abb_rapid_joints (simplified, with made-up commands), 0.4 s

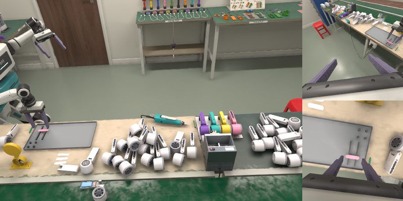R joints 91 62 -85 89 -90 96 -65, 489 -389 807, 0 0 -100, -100 -2 0, 74. L joints 108 50 -70 117 89 -78 39, 492 111 1045, 60 -38 -71, -54 -84 0, 128. Torso joints 204. Base. Camera 1238 -1407 1752, -5 79 -61, 100 2 -6
T_ROB_R: MoveAbsJ [91.4,62.0,-85.3,88.8,-89.6,95.7,-64.6], v10, fine, tool0;
T_ROB_R: g_MoveTo 73.5;
T_ROB_L: MoveAbsJ [107.8,50.3,-70.0,117.2,88.5,-78.2,39.0], v10, fine, tool0;
T_ROB_L: g_MoveTo 128.0;
Set_torso [204.3];
Set_base [0.0,0.0,0.0];

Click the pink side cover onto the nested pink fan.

T_ROB_R: MoveAbsJ [91.0,62.0,-85.4,88.7,-89.8,95.2,-64.9], v10, fine, tool0;
Set_base [0.2,0.0,0.0];
